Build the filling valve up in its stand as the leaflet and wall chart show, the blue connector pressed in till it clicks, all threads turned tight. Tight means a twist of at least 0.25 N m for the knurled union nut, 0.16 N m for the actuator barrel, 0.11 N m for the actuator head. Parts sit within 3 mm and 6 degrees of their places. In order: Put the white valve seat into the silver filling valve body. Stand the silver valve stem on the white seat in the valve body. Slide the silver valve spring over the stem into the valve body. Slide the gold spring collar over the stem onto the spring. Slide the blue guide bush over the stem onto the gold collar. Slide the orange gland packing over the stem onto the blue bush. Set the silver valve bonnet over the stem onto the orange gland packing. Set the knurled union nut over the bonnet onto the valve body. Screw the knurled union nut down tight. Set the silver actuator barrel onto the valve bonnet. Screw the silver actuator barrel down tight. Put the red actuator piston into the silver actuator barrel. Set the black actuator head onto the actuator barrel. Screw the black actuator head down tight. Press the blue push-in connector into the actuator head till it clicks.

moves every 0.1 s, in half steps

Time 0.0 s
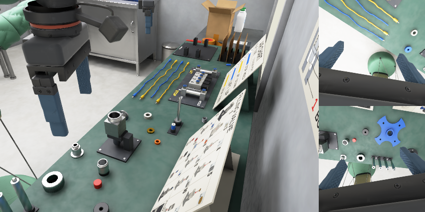C534 R466556330500600500497500400110e360521263 L490572513500600500496500400110e387538585

R498498500 L498498500
R501506512
R504518532
R509534558
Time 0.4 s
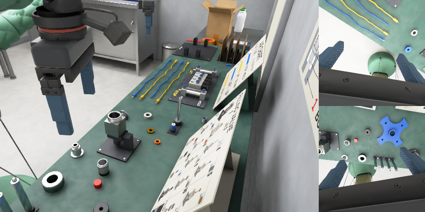C534 R467559335500600500497500400110e362521264 L490572513500600500496500400110e387538585

R514548575e552492537
R516556587e558490545
R515558591e562494547
R515558591e567498549 L496496500
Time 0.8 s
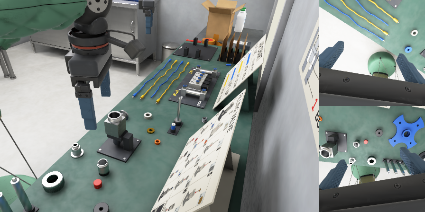C534 R471572353500600499496499400110e371519271 L491572513500600500496500400110e388538585

R517558591e569500555
R517558589e569502557
R517558591e571506560
R517556589e571506562
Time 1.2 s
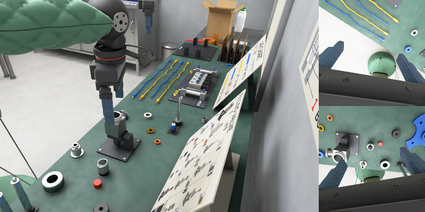C534 R475583370500600499496499400110e384518282 L490572513500600500496500400110e387538585

R516558587e569510565
R516556587e569512567
R517558589e570516571
R516556587e568518573
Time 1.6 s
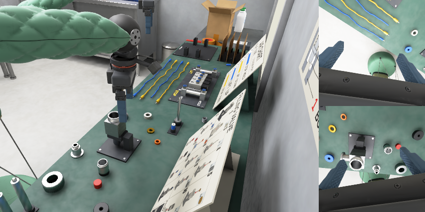C534 R479596390500600499496499400110e397519295 L490572514500600500496500400110e387538585

R516556585e568524575
R517556589e568528579
R517556589e564528581
R515558589e562532583
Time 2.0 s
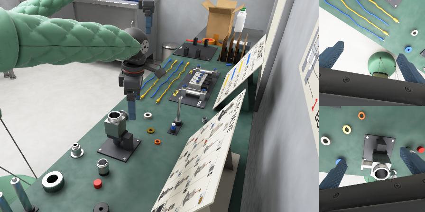C534 R483610411500600499496499400110e408522310 L490572514500600500496500400110e387538585

R517558589e562536585
R516558587e558540587
R516556587e554542587
R516560587e555548591
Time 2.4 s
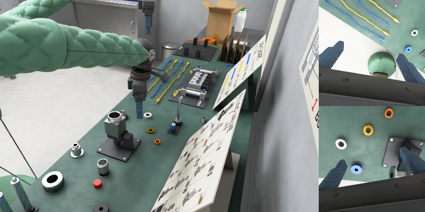C534 R487622428499600499496499400110e419528328 L490572514500600500496500400110e387538585

R516556585e549548590
R514562581
R514566577500500498460
R511558560502500498460
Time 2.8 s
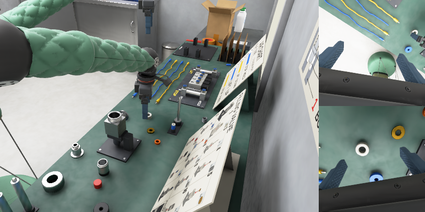C534 R491638448500600499497499400110e427537344 L490572514500600500496500400110e387537585

R506546538502500500460
R503528516500500500460
R498510506500500498467
R498498498
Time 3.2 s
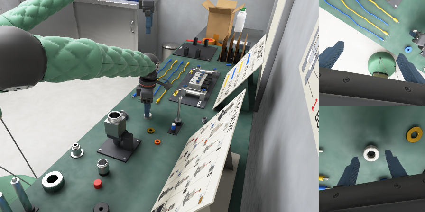C534 R491643452500600499497499400054e430541350 L490572513500600500496500400110e387537585

hold
hold
hold
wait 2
R496494498e505508514
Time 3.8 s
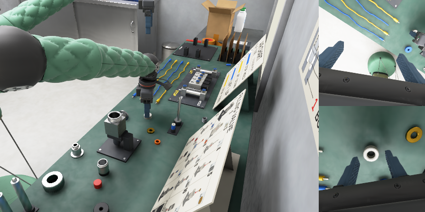C534 R492643451500600500497500400054e430541350 L490572514500600500496500400110e387537585

R496492496
hold
hold
hold
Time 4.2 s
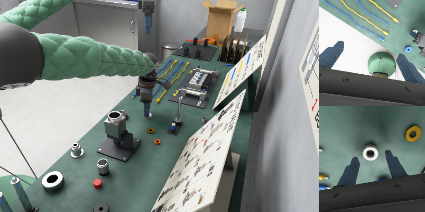C534 R491643451500600500497500400054e430540350 L490572514500600500496500400110e387537585

R500508500
R500518502
R500522502
R500518500
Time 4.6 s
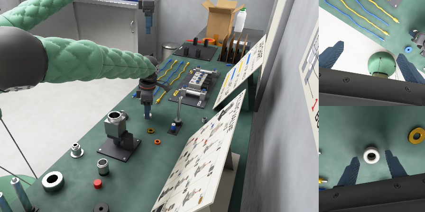C534 R492646452500600500497500400054e431542351 L490572514500600500496500400110e387537585

R500510498
R498502498
hold
R498496498500500500460
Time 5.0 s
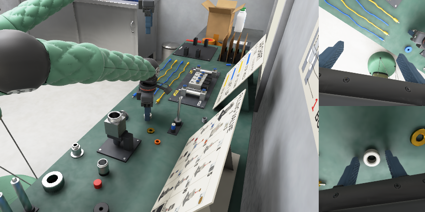C534 R492648452500600500496500400054e431543351 L490572514500600500496500400110e387537585

R498496498500500500460
R498496498500500500460
R498498498500500500460
R498496498500500500490
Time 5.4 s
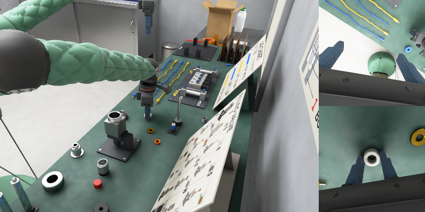C534 R492648452500600499497499400033e431543351 L490572514500600500496500400110e387537585

R498496498500500500490
R498494498502500500490
R496480496
R494460490500500500500
R485442475e489478485
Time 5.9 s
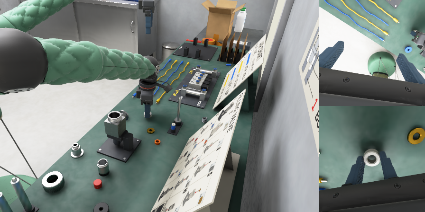C534 R491644451500600500497500400033e430542349 L490572514500600500496500400110e387537585

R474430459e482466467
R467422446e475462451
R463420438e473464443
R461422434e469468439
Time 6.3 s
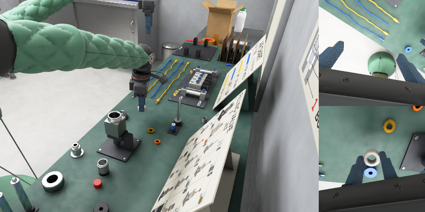C534 R486631442500600500497500400033e423531337 L490572513500600500496500400110e387537585

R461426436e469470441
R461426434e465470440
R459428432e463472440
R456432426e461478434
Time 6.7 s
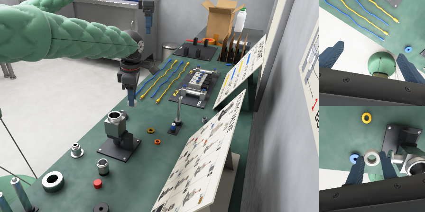C534 R478616429500600500497500400033e414522322 L490572514500600500496500400110e387538585

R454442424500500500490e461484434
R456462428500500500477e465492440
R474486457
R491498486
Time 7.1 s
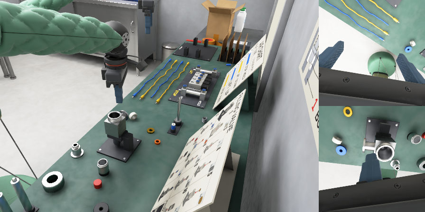C534 R470606414501600500497500400000e405518309 L490572513500600500496500400110e387538585

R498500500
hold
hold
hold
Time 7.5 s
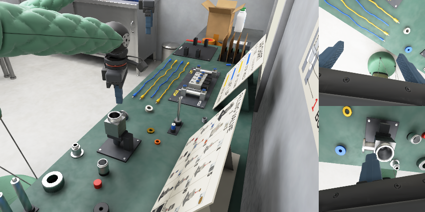C534 R469606414500600500497500400000e405518309 L490573514500600500496500400110e387538585

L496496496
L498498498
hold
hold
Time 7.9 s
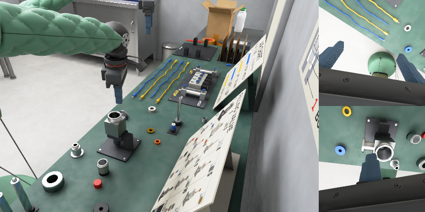C534 R469606414500600500497500400000e405518309 L490573514500600500496500400110e387538585

R498498498500500500540
R498498498500500500540
R498496498500500500540
R498496498500500500540
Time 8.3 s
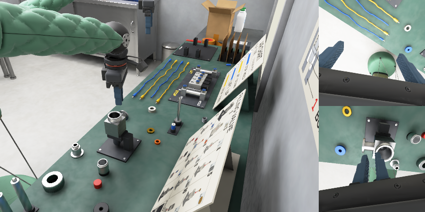C534 R469606414500600500497500400025e405518309 L490573514500600500496500400110e387538585

R498498498500500500540
R498498498500500500540
R498498498500500500536
hold
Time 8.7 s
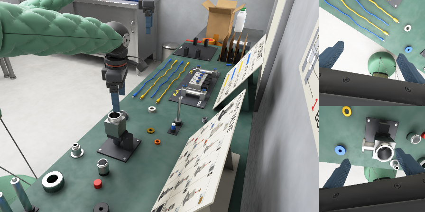C534 R469606414500600500497500400100e405518309 L490573514500600500496500400110e387538585

hold
hold
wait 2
R509498520 L514496497500500500460
R522502545 L534496496500500500460
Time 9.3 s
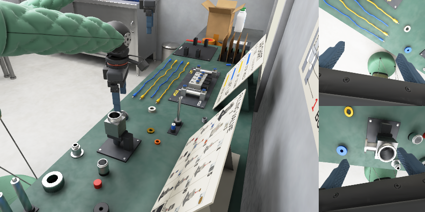C534 R471606417500600500497500400100e406518311 L492572513500600500496500400096e388538584

R536514570e550520576 L552498497500500500460
R542526584e555524591 L560498497500500500460
R544536586e557534595 L548498498500500500472
R542544586502500498500e559544597 L534494494
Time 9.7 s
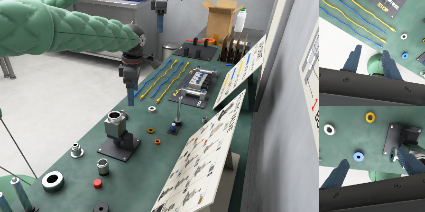C534 R481613434499600499497499400100e415521327 L504573514499600499496499400042e395537578

R540552584e557552595 L516494495502500498500
R540558578e553558593 L502494496
R540564576
R538568576
